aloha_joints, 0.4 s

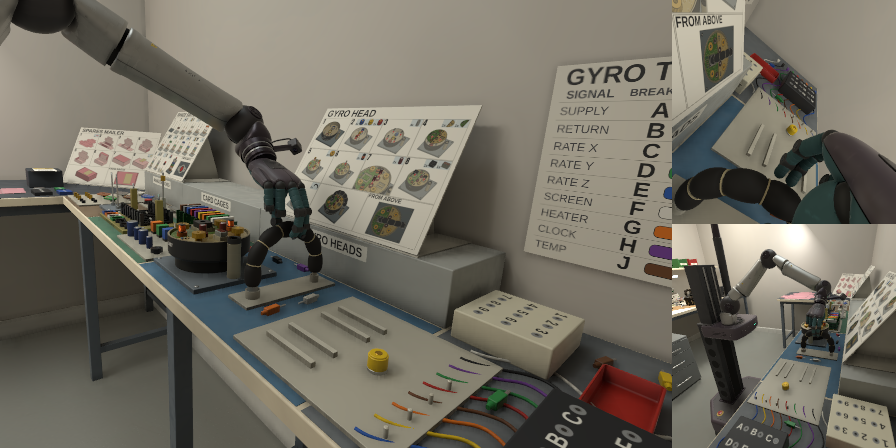R joints -29 48 -36 77 -23 71 106, 593 -80 920, -4 -19 -98, -9 -98 19, 43, tips 15 17 125, 24 76 125, 6 76 126, -10 40 65, -21 40 59. Torso joints 603. Base. Camera 165 -587 1081, 72 66 -21, 68 -73 7
[-0.514, 0.830, -0.632, 1.351, -0.401, 1.231, 1.847, 0.45, 0.015, 0.017, 0.125, 0.024, 0.076, 0.125, 0.006, 0.076, 0.126, -0.010, 0.040, 0.065, -0.021, 0.040, 0.059, 0.603, 0.000, 0.000, 0.000]

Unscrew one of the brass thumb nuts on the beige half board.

[-0.567, 0.770, -0.648, 1.281, -0.322, 1.459, 1.920, 0.30, 0.015, 0.026, 0.125, 0.024, 0.069, 0.125, 0.006, 0.067, 0.126, -0.010, 0.040, 0.066, -0.021, 0.039, 0.059, 0.603, 0.000, 0.000, 0.000]
